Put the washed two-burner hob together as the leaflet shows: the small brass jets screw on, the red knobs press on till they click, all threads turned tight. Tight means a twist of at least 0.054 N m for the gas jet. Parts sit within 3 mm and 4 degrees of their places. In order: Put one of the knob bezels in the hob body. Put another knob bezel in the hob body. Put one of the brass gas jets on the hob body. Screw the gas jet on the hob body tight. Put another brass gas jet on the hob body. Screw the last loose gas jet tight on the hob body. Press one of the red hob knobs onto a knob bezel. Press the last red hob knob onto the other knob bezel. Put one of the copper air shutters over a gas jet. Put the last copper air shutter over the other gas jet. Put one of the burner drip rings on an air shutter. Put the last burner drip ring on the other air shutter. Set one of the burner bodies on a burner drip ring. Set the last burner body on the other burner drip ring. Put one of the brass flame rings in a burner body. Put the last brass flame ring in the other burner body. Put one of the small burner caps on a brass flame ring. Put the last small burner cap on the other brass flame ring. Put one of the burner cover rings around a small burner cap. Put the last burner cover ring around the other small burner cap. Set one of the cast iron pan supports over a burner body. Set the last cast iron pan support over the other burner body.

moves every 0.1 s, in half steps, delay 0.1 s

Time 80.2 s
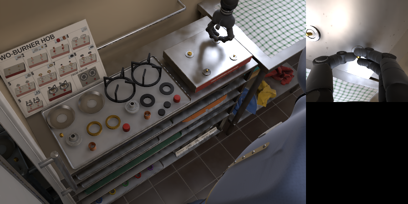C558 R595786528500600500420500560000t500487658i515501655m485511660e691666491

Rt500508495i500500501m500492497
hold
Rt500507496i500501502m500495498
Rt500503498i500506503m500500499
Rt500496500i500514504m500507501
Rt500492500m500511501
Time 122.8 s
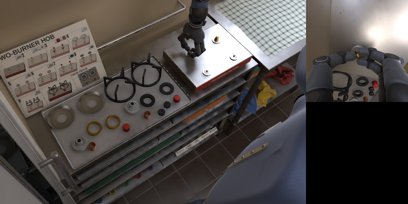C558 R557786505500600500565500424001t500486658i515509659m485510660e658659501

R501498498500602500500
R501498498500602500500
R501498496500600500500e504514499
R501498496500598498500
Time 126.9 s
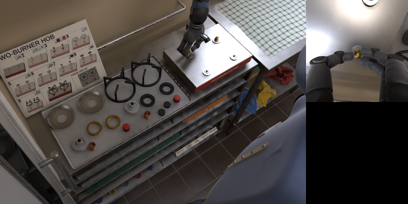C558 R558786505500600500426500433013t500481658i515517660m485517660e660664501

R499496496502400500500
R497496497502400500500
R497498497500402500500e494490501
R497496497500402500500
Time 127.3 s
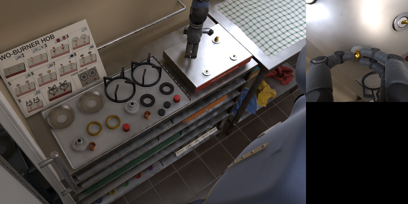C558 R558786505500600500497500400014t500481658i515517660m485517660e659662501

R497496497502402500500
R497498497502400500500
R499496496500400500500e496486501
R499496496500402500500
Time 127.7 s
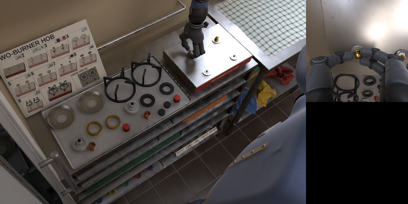C558 R557786505500600500564500423014t500481658i515517660m485517660e657659501

R499496494500402500500
R501498494500400500500e492490500
R501496494500400500500
R499496496500402500500
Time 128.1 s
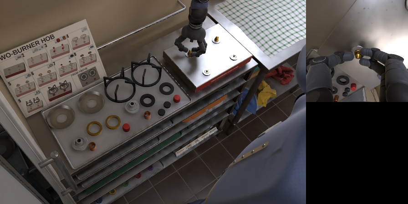C558 R557786504500600500599500484014t500481658i515517660m485517660e656656501

R501498494500402500500e498490500
R501496496500412500500
R501496496500430500500t500501500i500499500
R501496496500454500500t500505500i500495500m500495500
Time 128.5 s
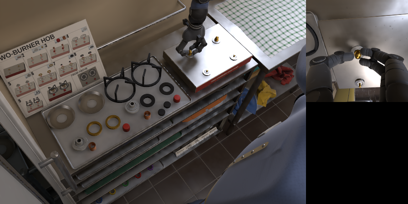C558 R557786504500600499586500552014t500481658i515517660m485517660e655653501

R501498496500476502500
R501498498500490502500t500504500i500495500
R501498498500494500500t500499500i500495500m500495500
Ri500495500m500495500
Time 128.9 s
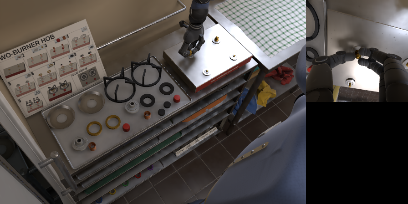C558 R557786504499600500572501570005t500485658i515513660m485513660e655653501

Ri500495500
R499496496502514500500t500502499i500500499m500500499
R499496496502534500500t500504499i500500499m500500499e498502500
R499498496500560500500t500506497i500499498m500498498
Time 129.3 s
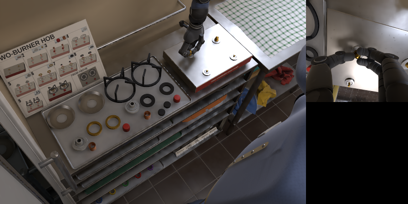C558 R558786504500600499571501570004t500483658i515509660m485510660e655653501

R500498498500584500500t500505498
R500498500500598500500t500505498i500497498m500496498e506516501
R500496500500600500500
R500496500500600500500i500497499
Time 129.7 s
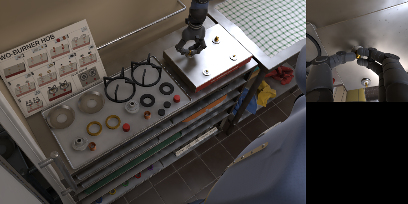C558 R557786504500600500598500519001t500486658i515509659m485511659e655655501

R500496500500600500500e508518500
R502498500500600500500m500496498
R502496500500600500500e508510500
R502496500500600500500
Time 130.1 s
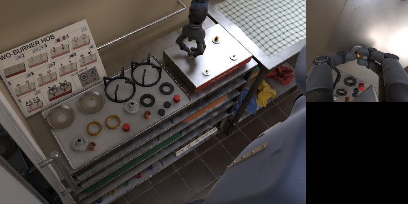C558 R557786505500600500586500449001t500486658i515509659m485510659e657658501

R501498498500602500500
R501498498500600500500
R501498498500600500500
R501498498500600500500
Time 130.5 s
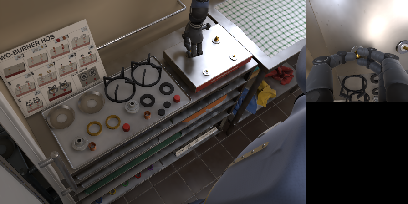C558 R558786505500600499531500405000t500487658i515509659m485510659e659661501

R501498496500600500500
R501498496500600500500
R501498496500600500500
R501498496500602500500
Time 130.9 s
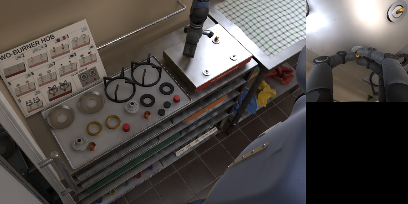C558 R558786505499600500460499408000t500487658i515509659m485510659e660665501

R501496496500600500500
R501498496500600500500
R499498496500600500500
R499498496500600500500
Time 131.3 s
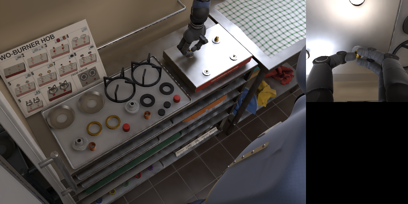C558 R559786504499600500409500459000t500487658i515509660m485510659e662669500

R499498496500600500500
R499498496498600500500e490482502
R497498497498600500500
R497496497500600500500e494496501
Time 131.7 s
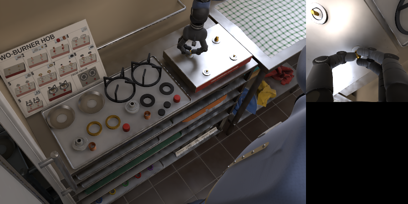C558 R559786504500600500405500530000t500487658i515509660m485509659e662670500

R499498496500600500500
R497498497500596500500e500510500
R497498497500580500500
R498498499500556500500
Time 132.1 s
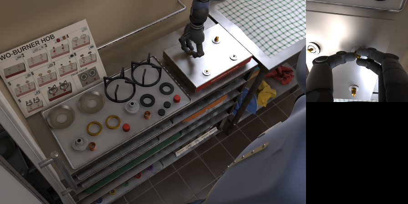C558 R558786503500600500448500585000t500486658i515508659m485509658e661670500

R500498498500530500500
hold
hold
Ri500497499m500498500
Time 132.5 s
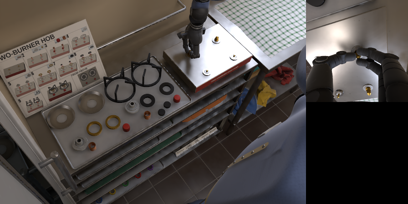C558 R558786503500600500473500596000t500486658i515508659m485509658e661670500

R500498498500496500500t500503498i500499499m500499500
R500498498500494500500t500500499i500504500m500503501
R500498498500490500500t500496500i500508500m500507501
R500498498500474500500t500496501i500509501m500509502
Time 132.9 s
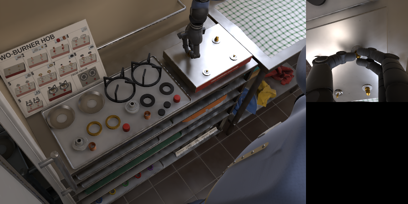C558 R558786503500600500471500596000t500486658i515509659m485509658e661670500

R501498498500452500500t500496501i500507501m500508502e500496500
R501496498500428500500m500504501
R501496498500410500500t500499500i500501500m500501500e500492500
R502498500500402500500
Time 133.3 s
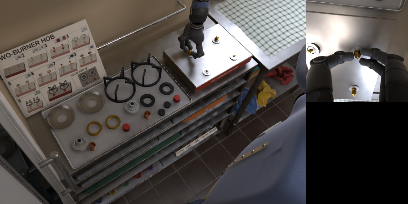C558 R558786504500600500442500581013t500481659i515517660m485517660e661669500

R502496500500402502500e502488501
R502496500500400500500
R501496498500402500500
R498494499500402500500e494492501
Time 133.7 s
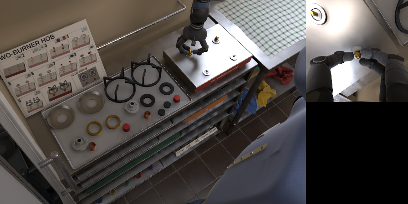C558 R559786504500600500401500514014t500481659i515518660m485517660e661667500

R500498500502402500500
R498496500502400500500e495488503
R500498498500402500500
R498496499500402500500
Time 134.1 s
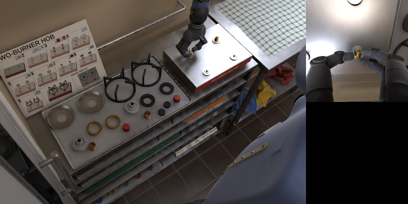C558 R558786505500600500416500446014t500481659i515518660m485517660e660665501

R500496498500400500500e496490501
R500498498500400500500
R498496499502400500500
R497498497502402500500e494492501
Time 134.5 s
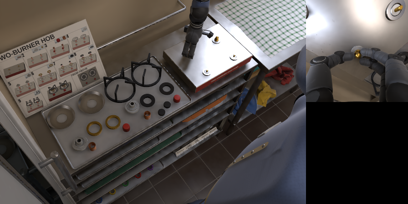C558 R558786505500600499464499407014t500481659i515518660m485517660e659663501

R497496497500402500500
R497496497500402500500e496490501
R499496496500400500500
R499498494500400500500e494486501
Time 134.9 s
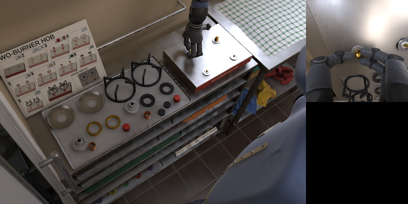C558 R558786505500600500542500409014t500481659i515518660m485517660e658660501

R499496496500400500500
R499496496502402500500
R499498494502402500500e496490501
R499498494500402500500
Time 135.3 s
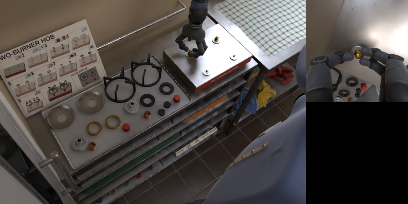C558 R557786505500600500588500453014t500481659i515518660m485517660e657658501

R501496496500402500500
R501496496500402500500e500488500
R501496494500402500500
R501496494500414500500
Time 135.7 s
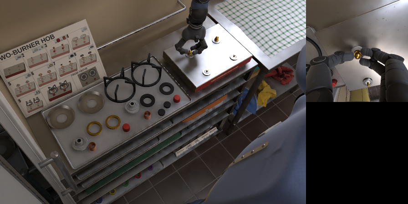C558 R557786504500600500598500522014t500481659i515518660m485517660e656655501

R501496496500430500500t500501500i500499500m500499500e500490500
R501496496500452500500t500505500i500495500m500495500
R499496496500474500500
R499498496500490500500t500505500i500495500m500495500
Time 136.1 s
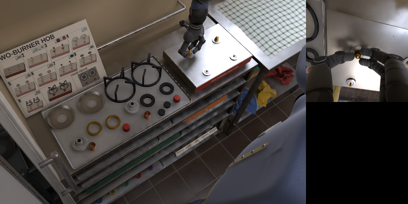C558 R558786504500600500572500569009t500484659i515515660m485515660e655652501

R500498498500496500500t500499500i500495500m500495500
R501498498500498500500t500498500i500495500m500495500
R501496498500498500500i500495500m500500499
R500496498500512500500t500504498i500499498m500499498
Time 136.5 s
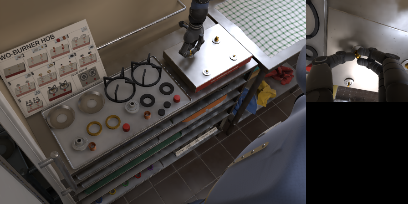C558 R558786504500600500570500572004t500484659i515510661m485510660e654652501

R500498498500536500500t500507497i500498498m500498498
R500498498500564500500t500505498i500499498
R500498498502586500500t500502499i500500499m500498499e506512501
R500498500502598500500
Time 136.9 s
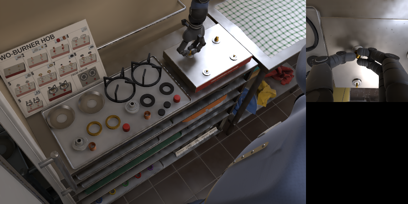C558 R557786504500600499589500546001t500486658i515509659m485510659e655654501

R500496500500602500500
R500498500500602500500t500502499i500499500e506516501
R502498500500602500500t500503499
R502498500500602500500m500498500
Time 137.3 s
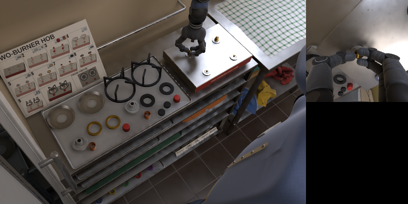C558 R557786504500600500597500475002t500486658i515509659m485510659e656656501

R502498500500602500500e508514500
R502498500500602500500
R502498500500602500500
R502498500500602500500
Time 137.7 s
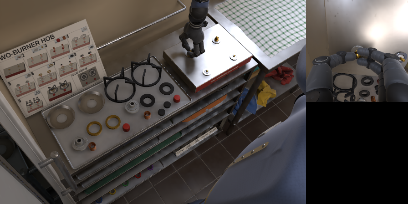C558 R557786505500600500562500421001t500486658i515509659m485510659e657659501

R501498498500602500500e504510499
R503498497500598500500
R501498498500598500500
R503498497500598500500
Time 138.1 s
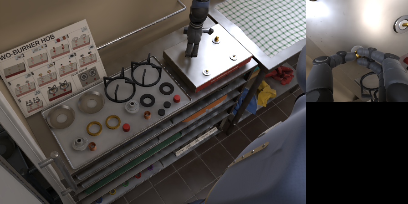C558 R558786505500600500485500401001t500486658i515509659m485511660e659661501

R501498496500596500500t500503499i500498500m500496499e504510501
R501500496500596500500t500504498i500498499
R501500496500598500500
R499498496500598500500t500504498i500499500m500496498e500512502
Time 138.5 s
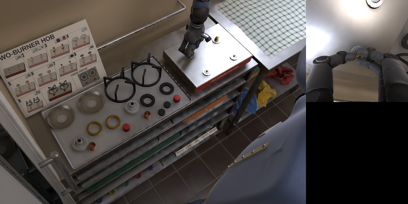C558 R559786505500600500424500435000t500487658i515506658m485510660e660664501

R499498496500598500500
R499498496500598500500
R499500496500598500500t500505498e500512500
R497500497500594500500
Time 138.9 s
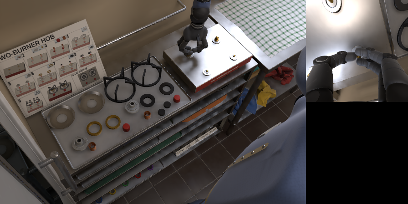C558 R559786504500600500400500500000t500487658i515503656m485509659e661666500

R497500497500580500500t500506497i500501501m500496498
R497500497498560500500
R495500497500532500500t500506497i500501502m500496499
R496500499500512500500t500505498i500502503m500498500
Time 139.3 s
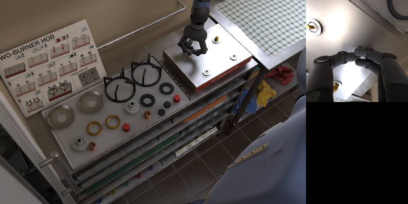C558 R559786504500600500413500549000t500489657i515502655m485505657e662668500

R496500499500502500500t500503499i500503503m500500501
hold
Ri500504503m500501501
Rt500499500i500508504m500505502
Rt500494500i500514504m500511502
Rt500490501i500517505m500514502
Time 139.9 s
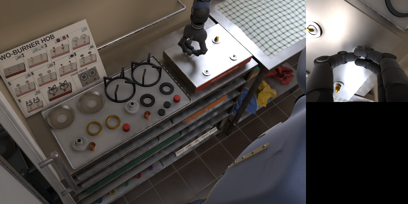C558 R559786504500600500414500551000t500489658i515502655m485505658e662669500

Rt500490502i500517505m500514502
Rt500495501i500515505m500507501
Ri500514505
Ri500504502
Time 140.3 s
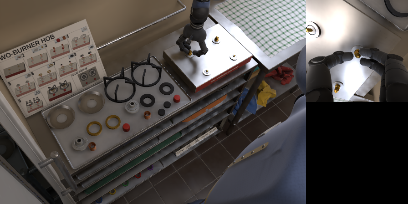C558 R559786504500600500414500551017t500479659i515518659m485519660e662669500

Ri500498500
hold
Ri500497499
hold
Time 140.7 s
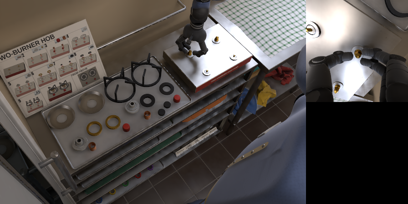C558 R559786504500600500414500551019t500479659i515521661m485520660e661669500

hold
R500496498500476500500
R500498498500452500500t500502499i500498499m500498499e500494500
R500498498500428500500t500503500i500497500m500497500
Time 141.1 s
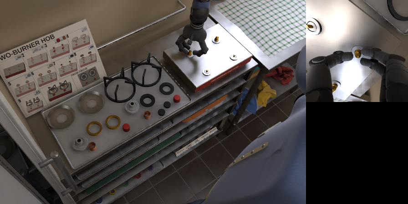C558 R559786504500600500409500541018t500479659i515520660m485520660e661669500

R500498498500412500500t500502499i500498499m500498499
R500496500502404500500t500500501i500499500m500499500e498490500
R500496500502404500500t500501499i500499499m500499499
R500498500500402500500t500501500i500500501m500500501
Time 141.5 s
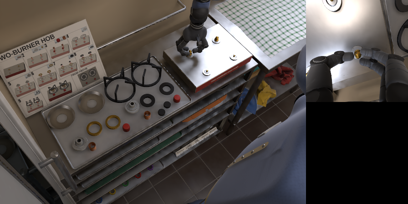C558 R559786504500600500401500488014t500481658i515517660m485517660e661667500

R500498500500402500500t500502499i500498500m500498500e497492503
R498498500500402500500t500503498i500497499m500497499
R498496499500404500500t500500501i500500501m500500501
R499498496500404500500t500499501i500501500m500501500e496492501
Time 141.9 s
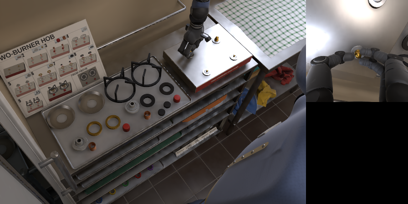C558 R558786505500600499439499420010t500483657i515515659m485515659e660664501

R499498496502416500500
R497498497502432500500t500502500i500497500m500497500
R499498496500456500500t500505500i500495500m500495500
R500496498500478500500
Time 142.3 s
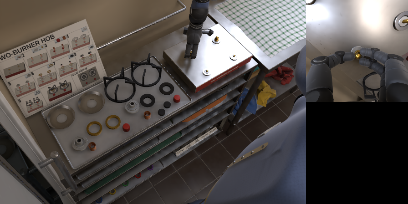C558 R558787505500600500491500400010t500483658i515515660m485515660e659663501

R500496498500492500500t500504500i500495500m500495500
R499496496500496500500t500498500i500495500m500500501
Ri500495500m500501500
Rt500501499i500500499m500499499
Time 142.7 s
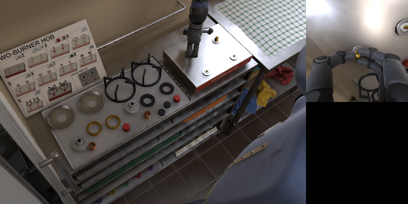C558 R558786505500600499498499400004t500485659i515510660m485512661e659662501

R501498498500514500500t500505498i500498498m500496498e500498500
R501498498500534500500
R501498498500560500500t500505497m500496498
R503498495500582500500t500505497i500497498m500496498
